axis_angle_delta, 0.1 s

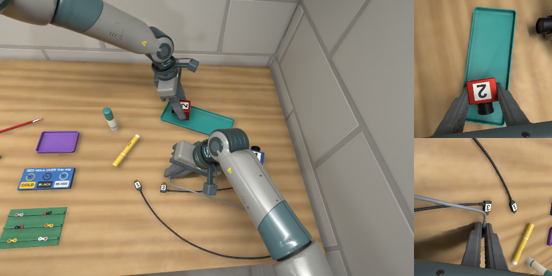R 546 232 21, -32 42 -85, -52 68 52, 7. L 730 378 35, 18 -19 -96, -74 -67 -1, 49. Camera 397 19 660, 43 30 -85, 70 -71 10

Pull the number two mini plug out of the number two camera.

right position: 0.0 0.0 0.0; gripper: 0.0
left position: 0.0 0.0 0.1; gripper: 3.9
